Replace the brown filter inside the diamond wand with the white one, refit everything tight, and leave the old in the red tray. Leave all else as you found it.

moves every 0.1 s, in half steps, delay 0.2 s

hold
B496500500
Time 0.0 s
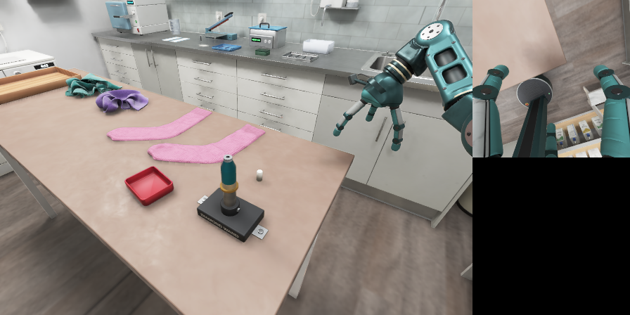C538 R589587394500600506600500503148t500416653i573542653m427542653e603550328

B487500500
B480500500
B482500500
hold
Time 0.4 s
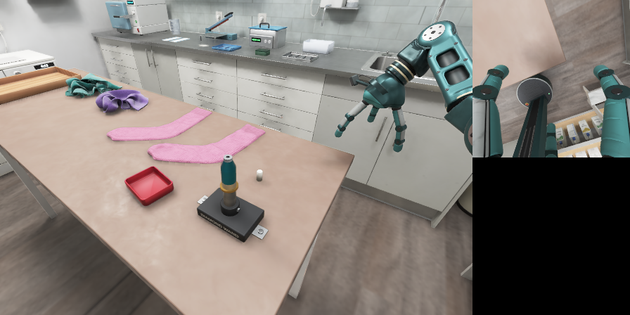C538 R593587391500600506600500503148t500416653i573542653m427542653e607550326

hold
hold
hold
hold
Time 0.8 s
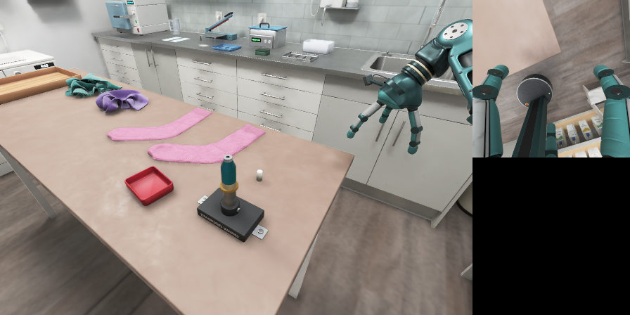C538 R595586390500600506600500503148t500416653i573542653m427542653e609550325

hold
hold
hold
hold
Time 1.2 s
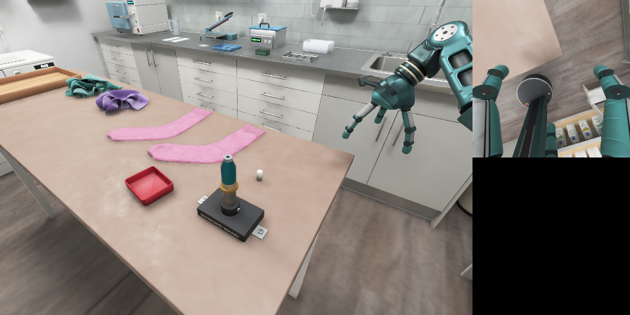C538 R596586390500600506600500503148t500416653i573542653m427542653e609550325

hold
R469494490500504500500t500505500i496498500m504498500
R441484472500508500500t500510500i491495500m509495500
R422478460497510500500t500511500i490494500m510494500
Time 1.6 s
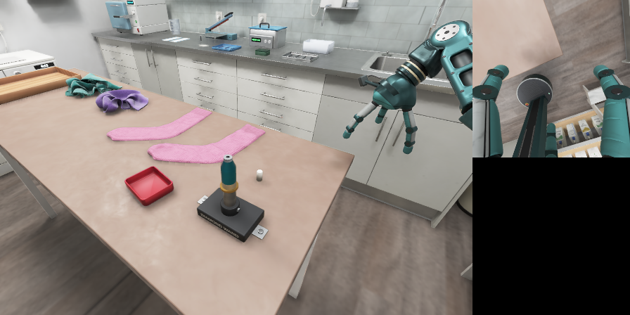C538 R592586390500600506600500501148t500417653i572542653m428542653e608551324

R411474457497512500500t500510500i491495500m509495500
R404474459497512500500t500507500i491495500m509495500
R403474460499510501500t500505500i491495500m509495500
R405474460499510501500t500505500i491495500m509495500
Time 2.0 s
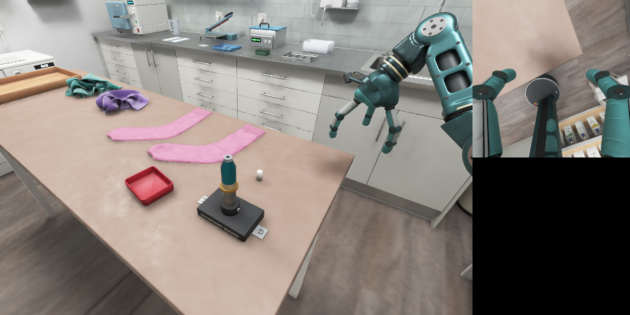C538 R571580380500600505600500492120t500431653i559534653m441534653e597556320

R408472457497510500500t500506500i491495500m509495500
R408472457497510500500t500507500i490494500m510494500
R407474459499510501500t500508500i490494500m510494500
R405474457499510501500t500508500i490494500m510494500
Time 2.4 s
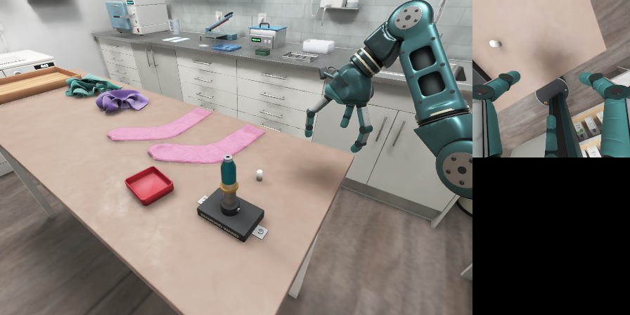C538 R553575372500600504599500485101t500437653i549529653m451529653e586557317

R407474459500510500500t500508500i490494500m510494500
R405472460500510500500t500508500i490494500m510494500
R407472459499510501500t500508500i489494500m511494500
R407474459499510501500t500510500i491495500m509495500
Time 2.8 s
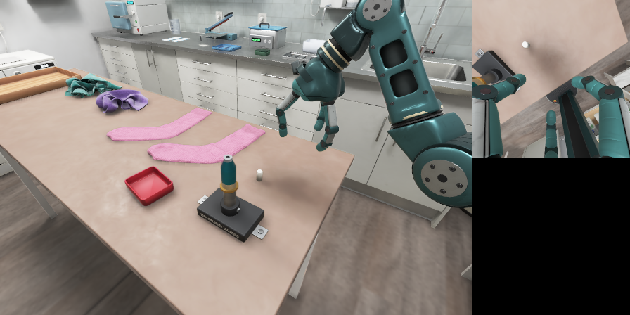C538 R530568361501600503597500477074t500448653i536521653m464521653e573555313

R407476459499510501500t500512500i495497500m505497500
R407478459497510500500t500512500i497498500m503498500
R405478457499510501500
R411482460499510501500t500508498i488493496m512493496
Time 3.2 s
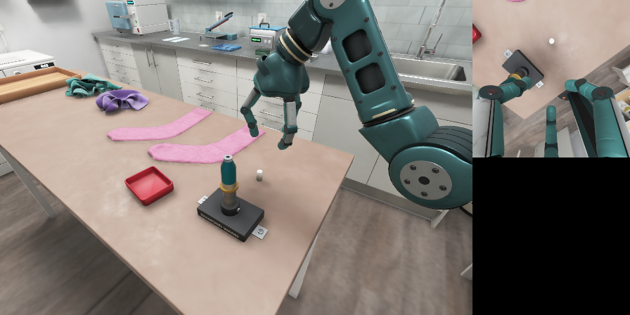C538 R512564353500600501595500470056t500460653i530517653m470517653e560550309

R421490464499510501500t500503500i499499500m501499500
R443502476500510500500t500505499i495497499m505497499
R466512484500508500500t500501500i505503501m495503501
R484510493t500501500
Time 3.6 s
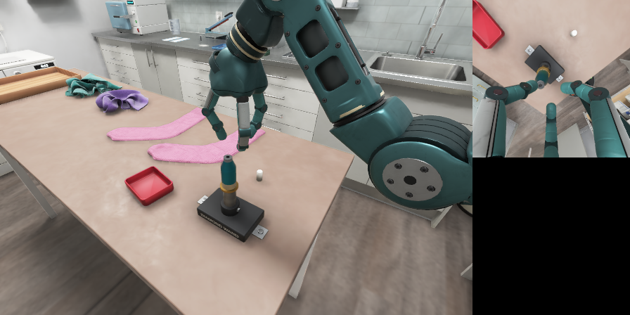C538 R495562345501600500593500463044t500466652i525514652m475514652e550545304

R497504500499502501500
R501500501
hold
R500504500
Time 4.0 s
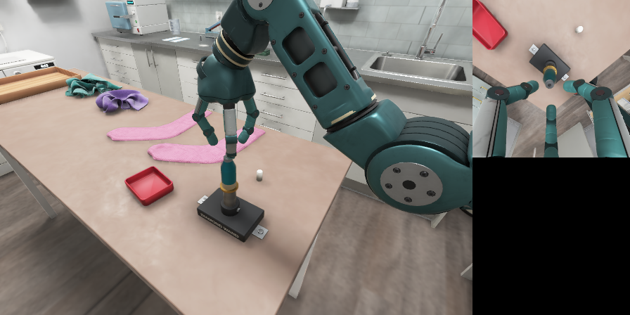C538 R493563345500600499592500461048t500467652i528516652m472516652e549545303

R497524500501504501500
R494546500501508501500
R496560499501510499500
R497562500501510499500
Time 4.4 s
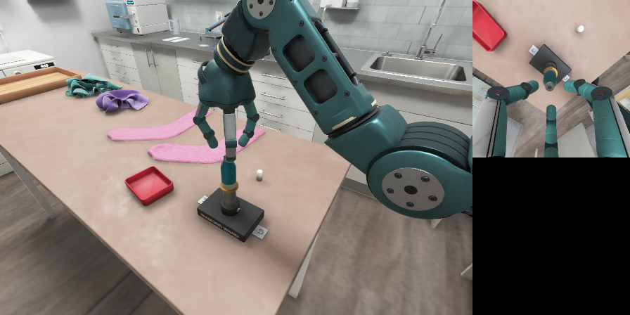C538 R493568345499600500591501458049t500467652i528516652m472516652e550548302

R500552500500510500500
R500534500
R500518500
R500506500500502500500
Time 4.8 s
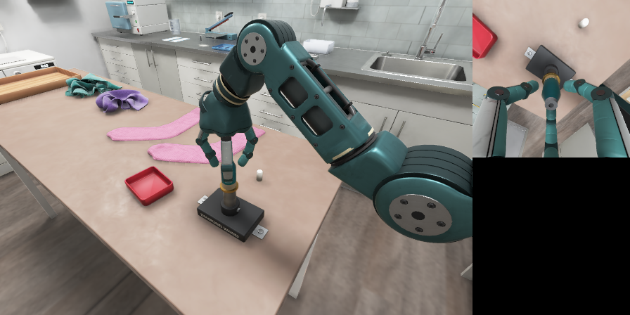C538 R492579345500600500588500452049t500467652i528516652m472516652e552553299

hold
hold
R500498500500496500500t500502500i498499500m502499500
R500498500500494500500t500504500i496498500m504498500
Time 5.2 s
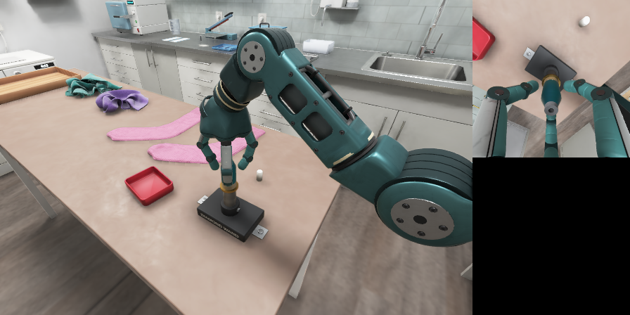C538 R492580345500600500587500451049t500467652i528516652m472516652e552553298

Rt500504500
R500500500500498500500t500504500i496498500m504498500
Rt500504500i496498500m504498500
R500500500500498500500t500504500i496498500m504498500
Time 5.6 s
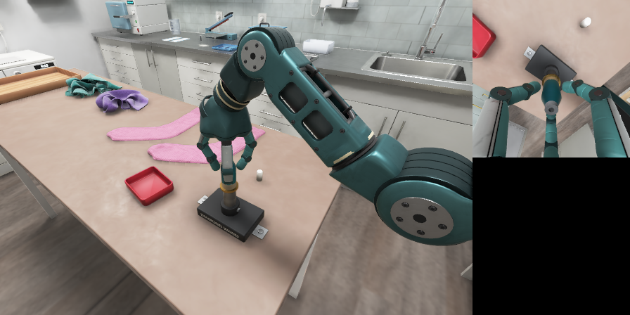C538 R492580345500600500589500454039t500472652i524514652m476514652e552553299

R500500500500494500500t500504500i496498500m504498500
R500500500500486500500t500504500i496498500m504498500
R500500500500458500500t500504500i496498500m504498500
R500500500500426500500t500504500i501500500m504498500
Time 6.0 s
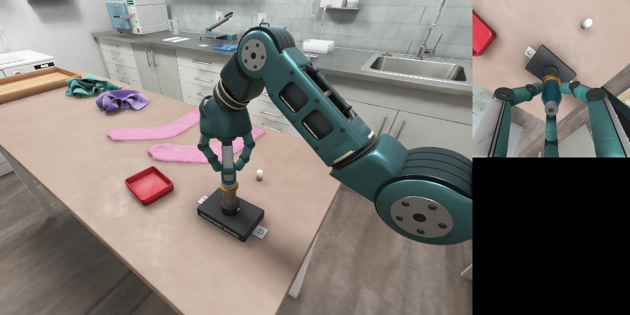C538 R492580345500600500593500463030t500477652i521512652m480511652e553553299

R500500500500404500500t500499500m504498500
R500500500499394501500t500512495i484491492m514492493
R501498501499390501500t500524487i469482480m528484481
R500498503500392500500t500532480i460477468m537479468
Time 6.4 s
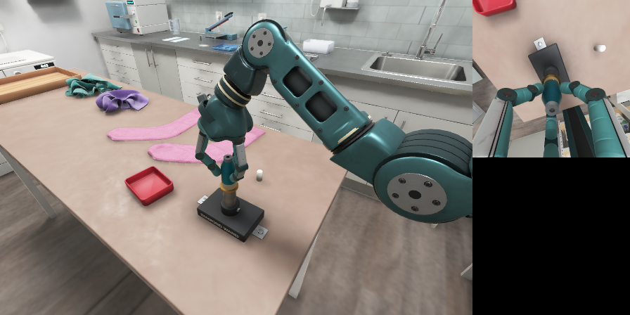C538 R492580344500600500597500524028t500478652i521512652m482510653e553547305

R499496501500412500500i462478469m536479469
R499496501499432501500i462478470m536479470
R497496500500440500500
R497496500500448500500t500530482
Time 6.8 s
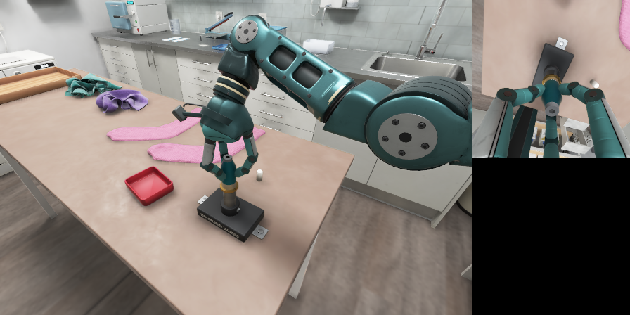C538 R492580345500600500561500579024t500480651i519511651m483510651e549532312

R499496499500470500500
hold
hold
R499496499500502500500t500521489i473485483m525485483
